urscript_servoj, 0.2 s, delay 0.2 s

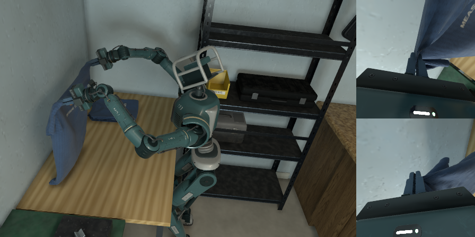R joints 126 22 -96 77 66 -64 -29, 650 -77 1340, 92 7 -39, -39 1 -92, 3. L joints 109 50 -73 83 61 -66 -55, 652 315 1325, 93 0 -37, -37 -1 -93, 4. Torso joints 386. Base. Camera 151 1404 2025, -2 -83 -55, -99 -4 9
servoj([2.1974, 0.3780, -1.6670, 1.3400, 1.1506, -1.1255, -0.5011]) # right
rq_move(247) # right
servoj([1.9047, 0.8744, -1.2689, 1.4531, 1.0713, -1.1467, -0.9608]) # left
rq_move(246) # left
set_torso([0.386])
set_base([0.000, 0.000, 0.0000])

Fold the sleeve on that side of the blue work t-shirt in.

servoj([2.2215, 0.4302, -1.6723, 1.5252, 1.2600, -1.2751, -0.4172]) # right
rq_move(251) # right
servoj([1.8855, 0.9900, -1.2629, 1.6494, 1.1667, -1.2975, -0.9197]) # left
rq_move(252) # left
